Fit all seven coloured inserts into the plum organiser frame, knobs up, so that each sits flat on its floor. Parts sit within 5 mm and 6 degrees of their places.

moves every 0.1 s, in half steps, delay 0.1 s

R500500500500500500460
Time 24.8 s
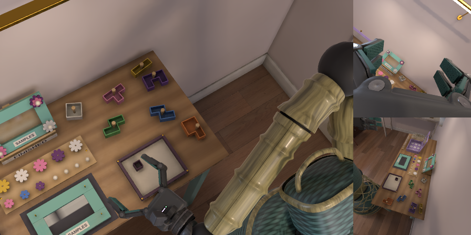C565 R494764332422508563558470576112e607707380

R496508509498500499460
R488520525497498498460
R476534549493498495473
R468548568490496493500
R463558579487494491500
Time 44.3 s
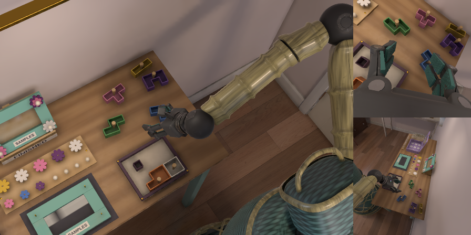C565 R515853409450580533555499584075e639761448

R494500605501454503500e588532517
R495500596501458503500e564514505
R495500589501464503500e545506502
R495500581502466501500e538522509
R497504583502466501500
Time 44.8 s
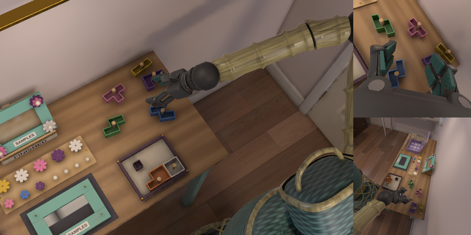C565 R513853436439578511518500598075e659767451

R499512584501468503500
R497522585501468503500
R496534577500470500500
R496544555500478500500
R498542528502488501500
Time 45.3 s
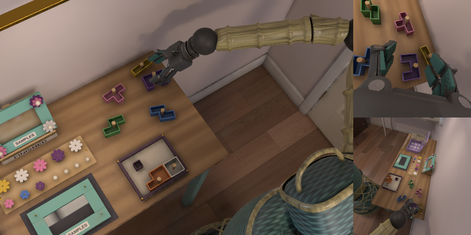C565 R512857458437578492488501599075e666787458

R500524507502494501500
hold
hold
hold
hold
hold
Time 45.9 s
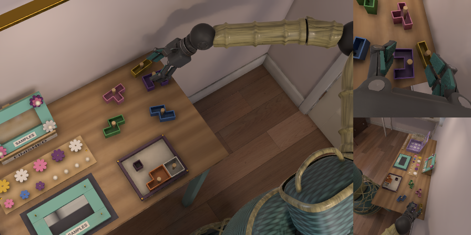C565 R512862462437577488482500598075e666794459

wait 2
R491506496500500500460
R483514496500500500460
R483522496500500500460
R489520498500500500478
R496516499
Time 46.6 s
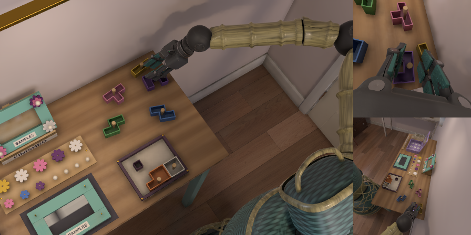C565 R509865461438577488482500598031e663795460

R497514501
hold
hold
R501500498500500500470
hold
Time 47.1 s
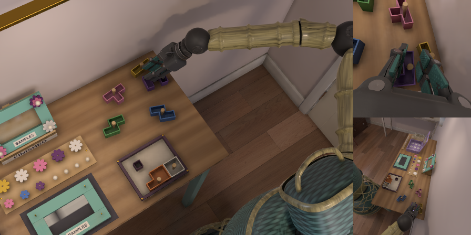C565 R508868461437577488482500598030e662797460

R500500500
hold
hold
hold
R500480500
R501458498500502500500
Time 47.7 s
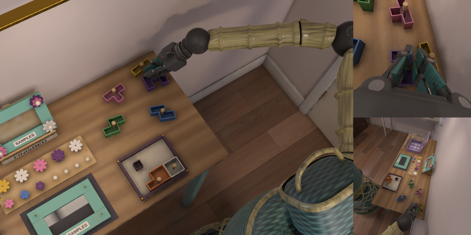C565 R508868461437577488482500598012e662797460

R502434489500512500500
R503422478500524500500
R505432460501532498500
R510450444500536500500
R512466436500538500500
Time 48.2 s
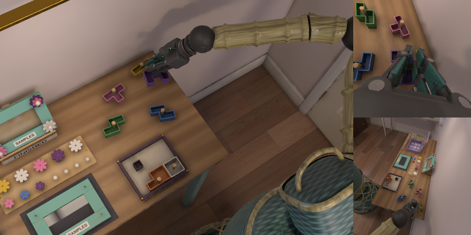C565 R509853457436577498497500600012e663779456

R511480437500538500500e482420466
R511488437500536500500e480454479
R511496437498538499500e474464485
R513496431498542499500e462466484
R513498424500546500500
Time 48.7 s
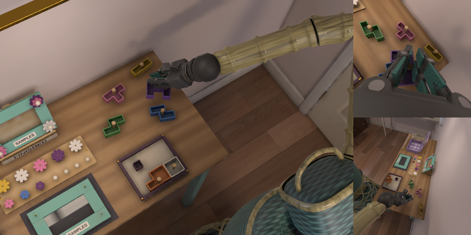C565 R514848438441577522536500593012e656758447

R514498420500550500500
R517500415500554500500
R518500410500554500500
R518502406500556500500
R520508403498556499500
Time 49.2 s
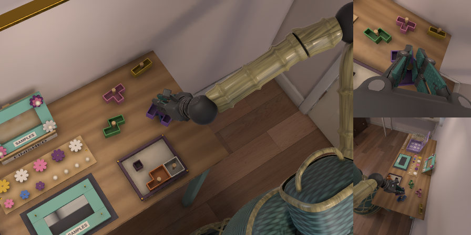C565 R518847418455577545571500571012e640750441

R521516403498552499500
R519532416498544499500
R515550435498536499500
R508552464498522499500
R502544487
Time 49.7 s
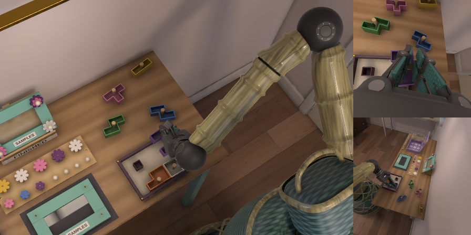C565 R523854395478577560594500534012e611745430

R501524498
hold
hold
hold
R498502499
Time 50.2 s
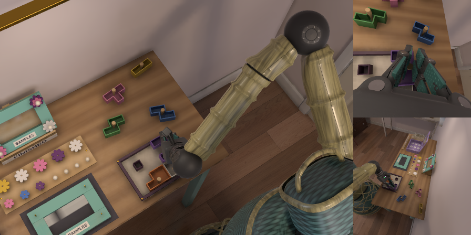C565 R524860394480577561595500531012e605748430

R496504499499500497500
R496506499
R497510501
R500512500
R500510500
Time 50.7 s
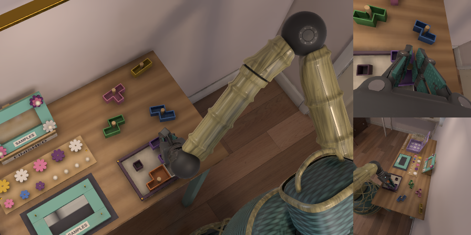C565 R523862394481577560595499531012e604749430

R500510500
R500510500
R500510500
R500510500
R500512500
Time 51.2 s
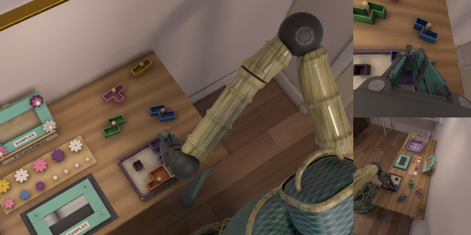C565 R523864394481577560595499531012e602750430

R500512500
R500512500
R501510498
R501508498
hold
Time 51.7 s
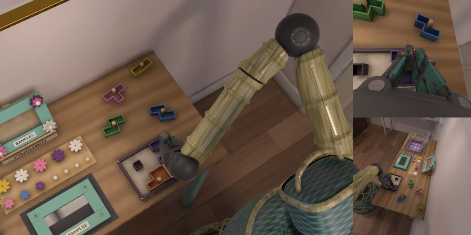C565 R523868394481577560595499531012e601752430

hold
hold
hold
R500500500500498500514
hold
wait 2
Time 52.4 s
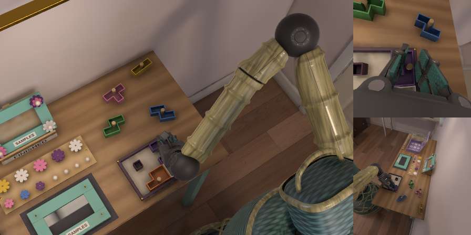C565 R523868394481577560595499531026e601752431

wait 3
R500500500
hold
R502502501
hold
R500500500
hold
R500496500
R500478500
R499458504
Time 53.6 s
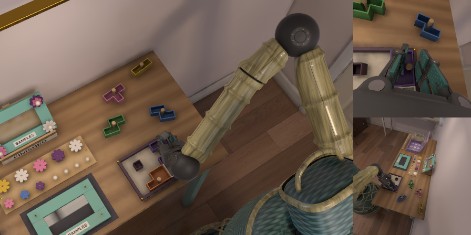C565 R523868394481577560595499531026e601752431

R492444529
R482440558500498500540
R475456582500496500540
R472474597502496501540
R469488605502496501530
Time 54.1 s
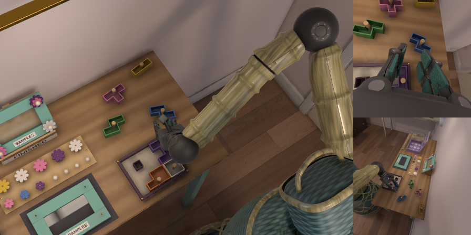C565 R520855405480578560594499533045e613747433

R469496605502494501500
R468500607502494501500
R468502607503494502500
R469500605503494502500
R471500603503494502500
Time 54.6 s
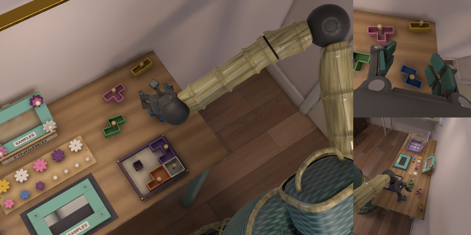C565 R511854434477577559593500537075e623752439

R469502605502494501500
R469508605502494501500
R470518598
R472528590503496502500
R480536561
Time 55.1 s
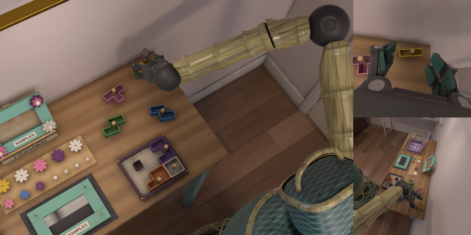C565 R503855462473576559591500541075e626760445

R490540529502498501500
R494524508
R499510502
hold
hold
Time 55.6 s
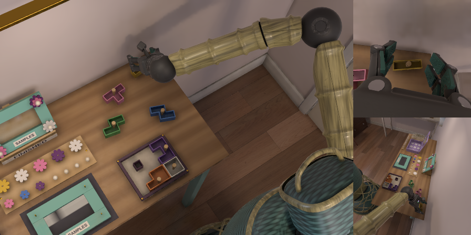C565 R500862471472575559590500543075e624766447

R493514503500500500460
R489528509500500500460
R492530509500500500460
R498520503500500500476
R501508498
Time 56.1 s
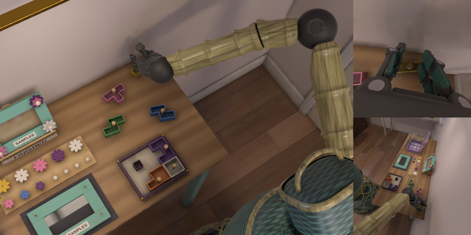C565 R498867472472575559590500543030e622769448

R499502497
hold
R500500500500500500470
hold
hold
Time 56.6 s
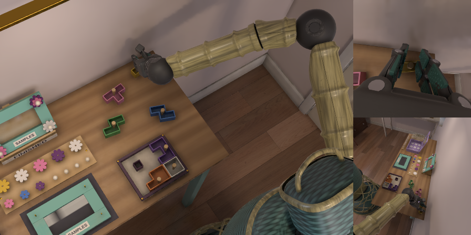C565 R499868472472575559590500543019e622770448

hold
hold
hold
R497478493
R496456485500498500500
R494430469500490500500
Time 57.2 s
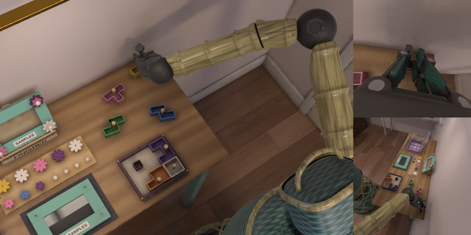C565 R498865471471575559590500543012e622769448

R493420454500478500500
R492428429500468500500
R491448407500462500500
R492470395500458500500
R492484388498454499500
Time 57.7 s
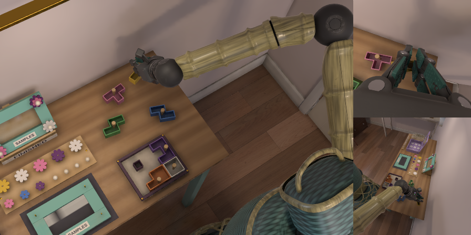C565 R496848453457575551576500565012e629758444

R494496385498452499500
R494500385498452499500
R496502386500452500500
R495500383500450500500e507506505
R496502386497450501500e502506504
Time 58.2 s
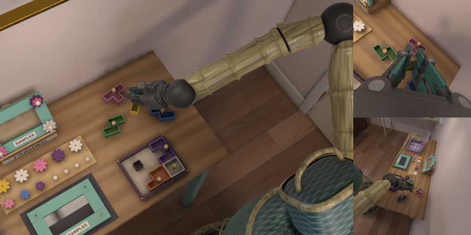C565 R495847422440575528541499591012e633755443

R496502386497450501500e496500499
R495502383498450499500e486498495
R497502384498452499500e480494491
R497506384498454499500
R496514388500458500500
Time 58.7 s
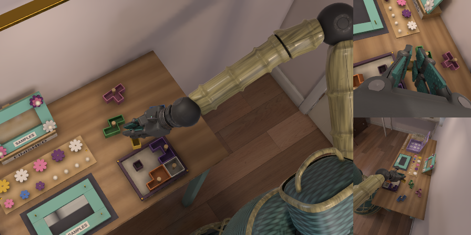C565 R495847392434575499498500600012e631754443

R496536400500462500500
R497554423497470501500
R499558458497482501500
R500550486
R499528497
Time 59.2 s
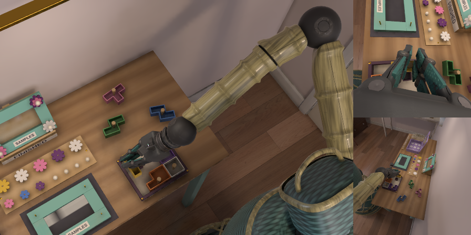C565 R494858372437575482472500596012e620759443

hold
hold
hold
hold
R498500499498500499500
R497500498498498496500
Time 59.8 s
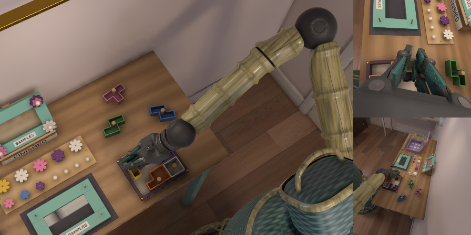C565 R494860372437575481472500596012e619762444

R497504498
R498508499
R500512500
R500512500
R500512500
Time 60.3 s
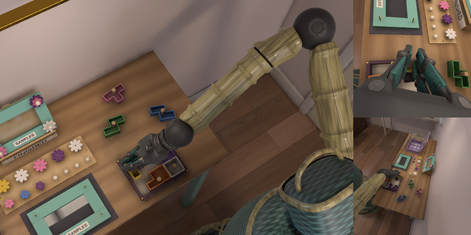C565 R494862372438576480471502596012e617762443

R500512500
R500512500
R500512500
R500512500
R500510500
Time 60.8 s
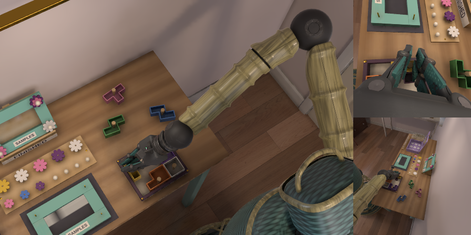C565 R494865372438576480471502596012e616765444

R500510500
R500508500
hold
hold
R500502500500500500514
hold
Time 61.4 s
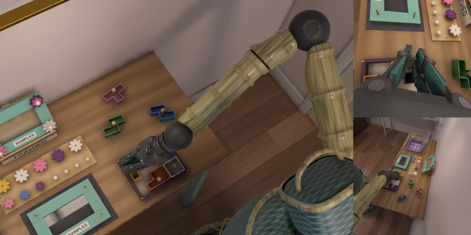C565 R494867372438576480471501596012e616767445

hold
hold
hold
hold
R498482499
R498462503500502500500
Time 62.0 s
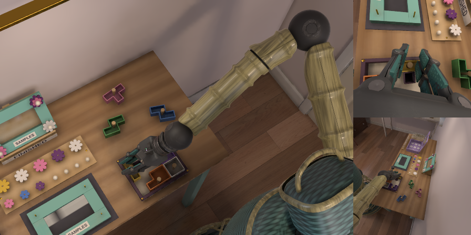C565 R494867372438576480471502596026e616767445

R493448524500508500500
R488446550500514500540
R483460575500520500540
R480476590500526500540
R476490600502528501525
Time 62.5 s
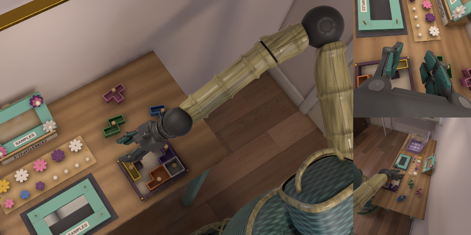C565 R490855384436576488483502599063e621758442

R476496600502530501500
R477498601502532501500
R477498601502532501500
R477500601502532501500
R477502598502530501500
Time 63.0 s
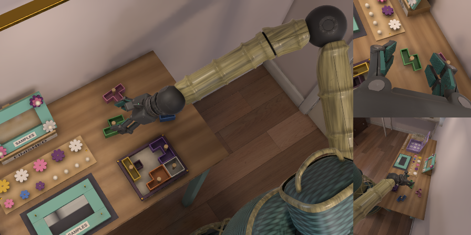C565 R483854414435576509514501599075e624760444

R477504598502530501500
R477506598503530499500
R478516592503526499500
R482526580502522501500
R487534554500516500500
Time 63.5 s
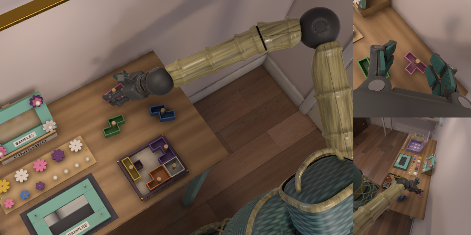C565 R478857437439576524536500593075e621763445

R492534529500508500500
R497520508
R500508500
hold
hold
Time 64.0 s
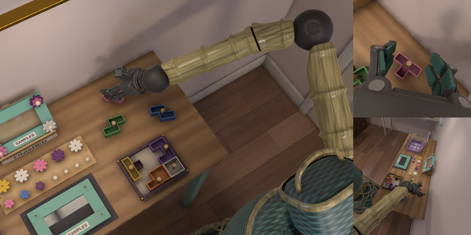C565 R476862443440576527541500591075e619768447

R493508503500500500460
R488518504500500500460
R488524504500500500461
R492522502
R497518501
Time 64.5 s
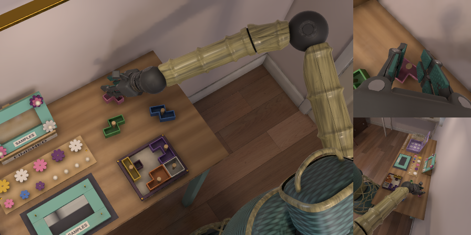C565 R474866444440576527541500591031e616771447

R498514499
hold
hold
hold
R501500498500500500470
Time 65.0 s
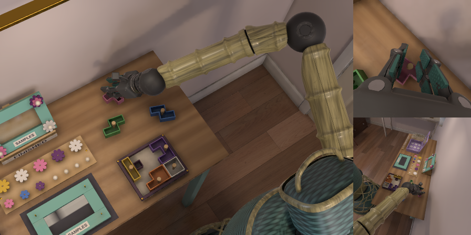C565 R474869444440575527541500591030e615773448

hold
R500500500
hold
hold
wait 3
R502478494
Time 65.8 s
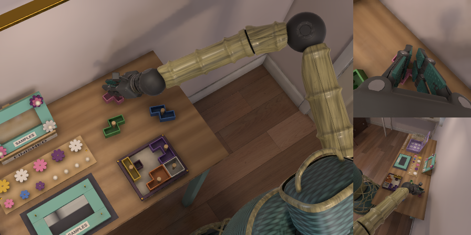C565 R474869444440575527541500591012e615773448

R506456487
R515432471500502500500
R520420456500504500500
R530430435501506498500
R538448417501506498500
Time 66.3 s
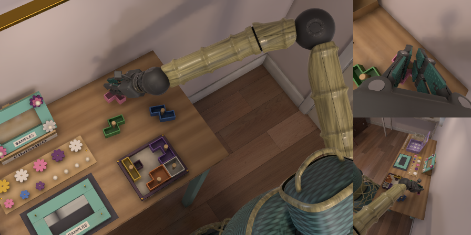C565 R478854436440575528543500590012e620760443

R544468404500506500500
R546484401500506500500
R547496399498508499500
R547500396498508499500
R547506396500506500500
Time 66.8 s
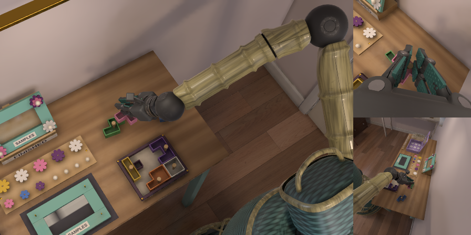C565 R489848413442575532548500588012e621752439

R547512399500506500500
R540530409498506499500
R532548428498506499500
R517554458
R506548485
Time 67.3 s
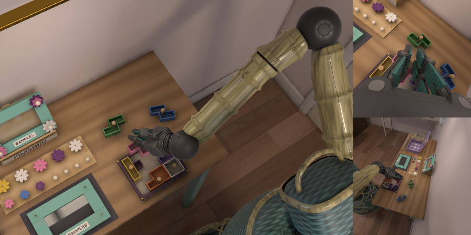C565 R501855387444575535554500584012e611751435

R501528498
hold
hold
hold
R500500500
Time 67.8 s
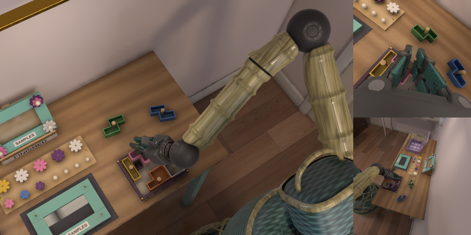C565 R501860387445575535554500584012e609754435

R500502500
R498504499
R498508499
R500510500
R501510498
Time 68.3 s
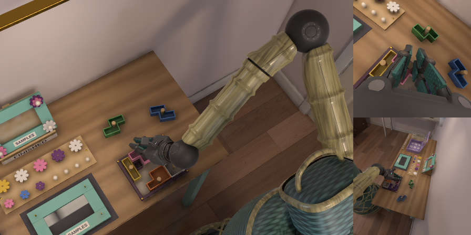C565 R501861387445575535554500584012e609754436

R501510498
R500512500
R500512500
R500512500
R500512500
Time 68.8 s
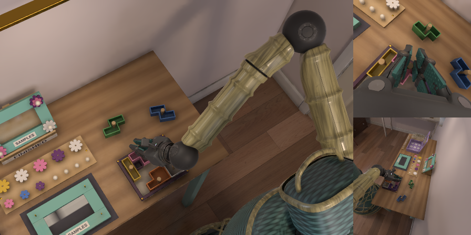C565 R501865387445575535554500584012e607757437

R498512499
R498512499
R500510500
R501508498
R501504498
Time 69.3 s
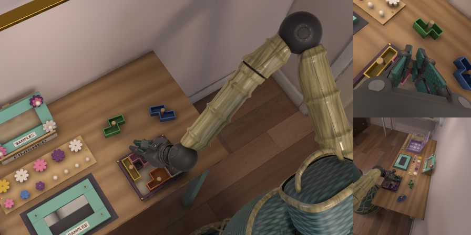C565 R501867387445575535554500584012e606759437

hold
hold
R500500500500500500514
hold
hold
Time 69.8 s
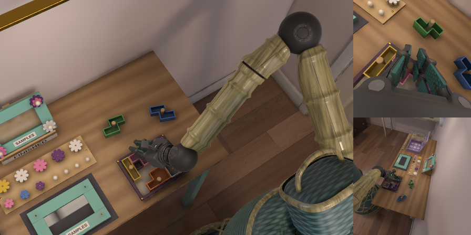C565 R501868387445575535554500584024e606759437

hold
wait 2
R500480500
R495460504500498500500
R479452524498496499500
R457456548499492497540
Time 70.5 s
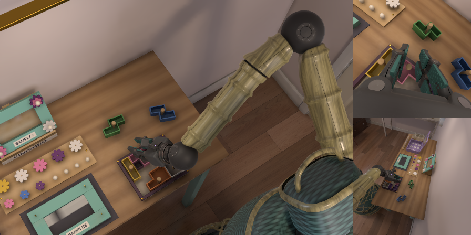C565 R500862387444576534553500585026e609755436

R439472568499490497540
R432488575498488499540
R432502575500488500535
R438514569500488500500
R456524547500492500500
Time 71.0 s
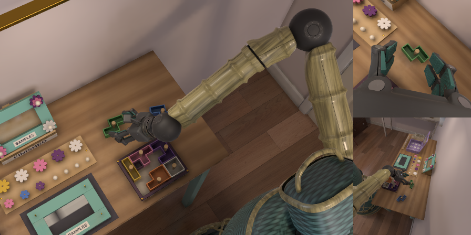C565 R485858404443577529545500589075e611756438

R474528531500496500500
R489518512
hold
R500500500
hold
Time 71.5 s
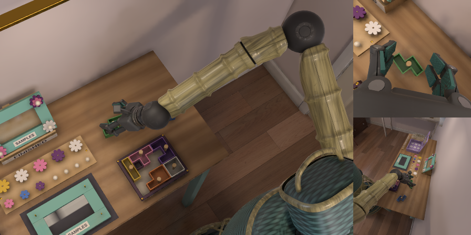C565 R478863411442577526541500591075e609761440

R500502500500500500460
R494510501500500500460
R489518502500500500460
R489522502500500500475
R494522501
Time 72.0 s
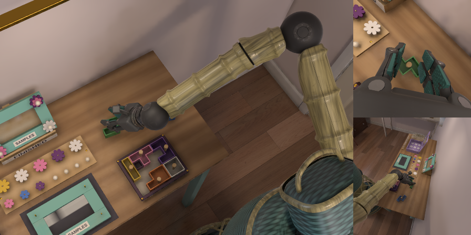C565 R477865412442577526541500591034e607763440

R500518500
R500514500
hold
hold
R500500500500500500470
